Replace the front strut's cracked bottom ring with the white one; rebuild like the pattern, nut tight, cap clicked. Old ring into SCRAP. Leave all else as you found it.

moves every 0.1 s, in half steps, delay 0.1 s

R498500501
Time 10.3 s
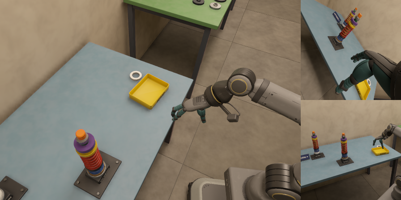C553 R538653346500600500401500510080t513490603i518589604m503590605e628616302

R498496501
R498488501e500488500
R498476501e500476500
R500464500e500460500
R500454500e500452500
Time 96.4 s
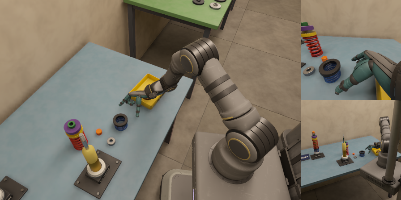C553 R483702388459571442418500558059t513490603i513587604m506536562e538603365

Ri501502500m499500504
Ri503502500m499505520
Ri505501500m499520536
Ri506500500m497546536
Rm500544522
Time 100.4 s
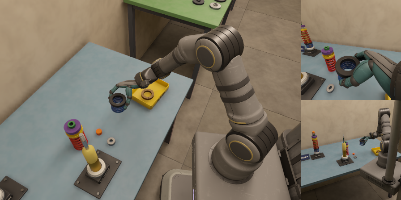C553 R475667375466571438412500548051t513505605i520569605m505569605e545580348

R498370501500488500500
R497372500500486500500
R495372491500486500500
R490376477499486498500
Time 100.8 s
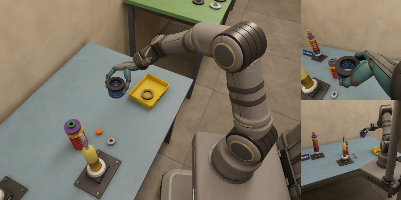C553 R475644375471571436409500541051t513505605i520569605m505569605e551573340

R483388452499484498500
R477404432500482500500
R469426410498480501500
R464448396498482501500
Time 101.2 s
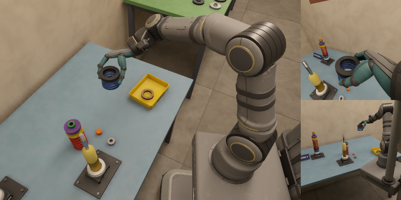C553 R471626364478571433405500531051t513505605i520569605m505569605e556569333

R461468386498484501500
R459480380500484500500
R460486379500484500500
R460488379500482500500
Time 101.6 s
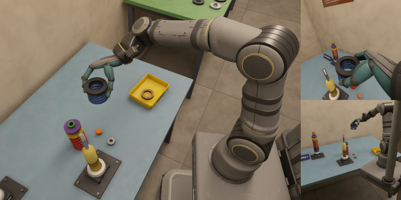C553 R465622343485571431402500522051t513505605i521569605m505569605e558568327

R461494383500484500500
R463502392500486500500
R474524421500490500500
R483542452498494501500
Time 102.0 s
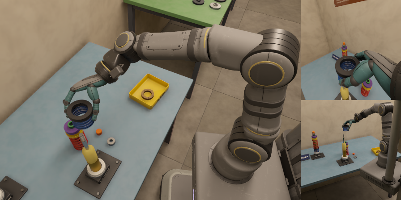C553 R458622324491571430401500513051t513505605i521569605m505569605e557567325

R494538482
hold
R500504500
hold
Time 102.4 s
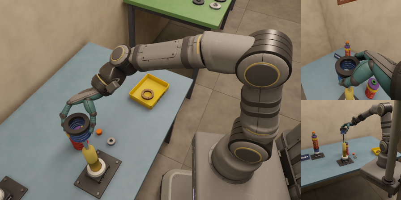C553 R458627321492571430401500512051t513505605i521569605m505569605e555568325

hold
R498528501502500499500
R498558501504500499500
R498584501
R498590501506500501500
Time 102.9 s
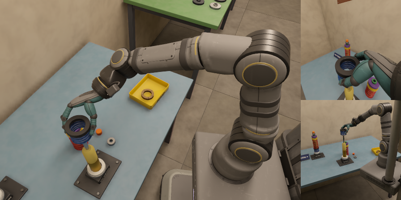C553 R457634321492572431401500512051t513505605i521569605m505569605e552569326

R498588501
R498582501
R498574501503500500500
R500568500
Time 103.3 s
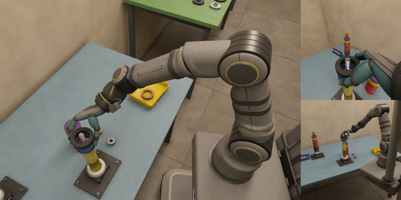C553 R457649321492573432401500512051t513505605i521569605m505569605e546572330

R500562500
R500560500
R500564503
R501570502
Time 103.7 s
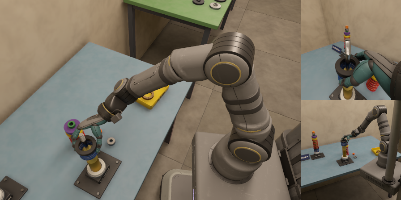C553 R457661321492574433401499511051t513505605i521569605m505569605e540576333

R501580502
R500588500
R500596500
R500596500e448556521
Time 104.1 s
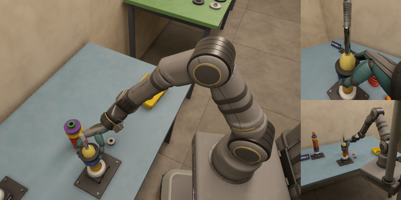C553 R457675321492573433401499511051t513505605i521569605m505569605e532583338

R501582502
R501562502
R501536502
hold
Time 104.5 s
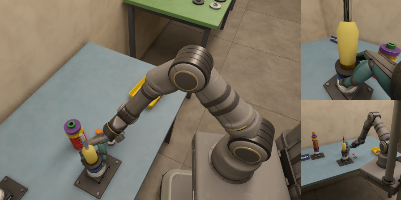C553 R457690321492573433401499511051t513505605i521569605m505569605e526591340

hold
hold
Rt501518498i499491499m500492498
R503498500t500506500i500497500m500497500
Rt500499500i500501500m500501500
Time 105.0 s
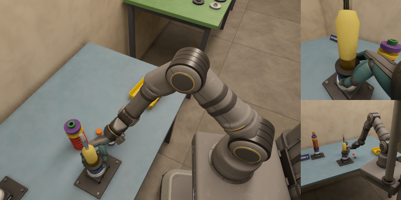C553 R457691321492574433401499512051t513505604i521569605m505569605e526591340

Rt500499500i500501500
Rt500499500i500502500m500502500
Rt500498500i500502500m500502500
Rt500495500i500507500m500507500
Rt500491500i500512500m500512500
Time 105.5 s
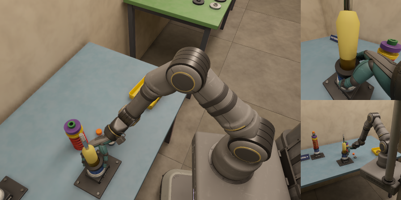C553 R458691321492574433401499512057t513502604i521572605m505572605e526591340

Rt500488499i499512500m500516500
R500500503t500493499i499509499
Ri499505499
R499498506i500503499
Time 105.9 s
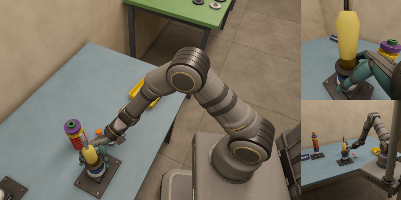C553 R458691321492574433401499512080t513490604i520586605m506588606e526591340

R502492522
R503484543
R514480560
R530480561499502498500
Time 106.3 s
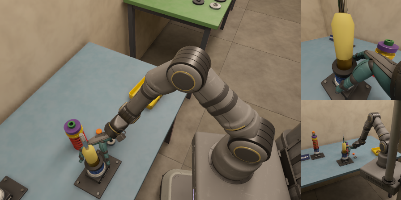C553 R458689326492574433401499512080t513490604i520588604m506589606e527590342

R561486551497506500500
R585492540496510501500
R576498552492516503500
R543500571490524503500
